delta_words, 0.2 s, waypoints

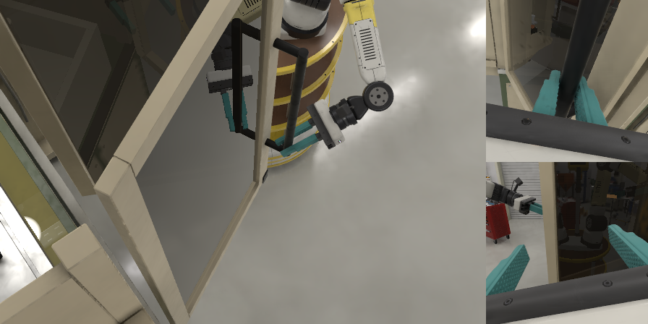R -225 1637 1015, 60 7 -80, -77 -22 -60, 110. L 108 1711 694, -87 31 -38, -40 0 91, 21. Camera 2975, 0 93 36, 100 0 0

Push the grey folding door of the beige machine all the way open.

R right 0 L right 44 near 38 ccw 2 close 11
